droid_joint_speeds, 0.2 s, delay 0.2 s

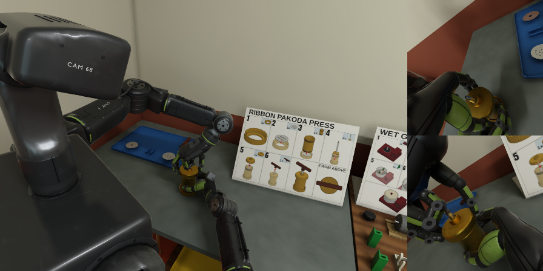R joints 36 6 -57 81 65 -28 43, 456 205 44, -30 88 -38, 95 32 0, 51, tips 15 14 124, 24 80 125, 6 80 125, -10 43 56, -22 42 51. L joints 98 26 -110 78 111 -111 -163, 455 207 105, 0 0 -100, 84 -54 0, 63, tips 15 -9 124, 24 -87 125, 6 -86 125, -10 -43 56, -22 -41 51. Torso joints 428. Base. Camera -16 -346 669, 60 62 -50, 74 -67 5

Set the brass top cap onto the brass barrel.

[0.00, 0.00, 0.00, 0.00, 0.00, 0.00, 0.00, 0.62, 0.000, 0.000, 0.000, 0.000, 0.000, 0.000, 0.000, 0.000, 0.000, 0.000, 0.000, 0.000, 0.000, 0.000, 0.000, 0.00, 0.00, 0.00, 0.00, 0.00, 0.00, 0.00, 0.19, 0.000, 0.043, 0.000, 0.000, -0.036, 0.000, -0.001, -0.035, 0.001, 0.000, 0.006, 0.007, -0.002, 0.005, 0.005, 0.000, 0.000, 0.000, 0.00]
